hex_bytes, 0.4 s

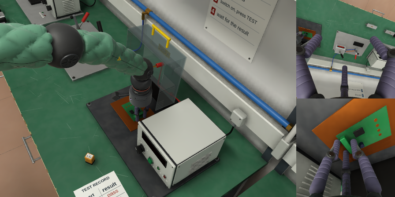R 9 842 690, 0 100 0, -56 0 83, 27. L -469 333 833, 0 100 0, -98 0 19, 102. Camera 861, 4 73 68, 100 -5 0

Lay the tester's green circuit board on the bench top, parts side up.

8028097D3800800800DF7800800800800800800000
